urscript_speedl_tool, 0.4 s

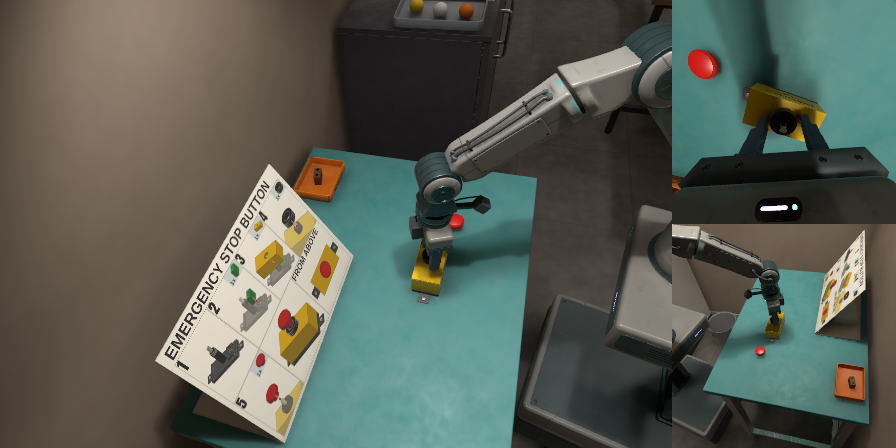R 106 822 585, -1 100 1, 11 1 -99, 48. Base. Camera 893, -9 77 64, 99 11 0

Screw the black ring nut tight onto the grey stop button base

speedl(in_tool([0.002, 0.001, -0.001, 0.01, 0.00, -2.04]), a=5)
rq_move(145)
set_base([0.000, 0.000, 0.000])
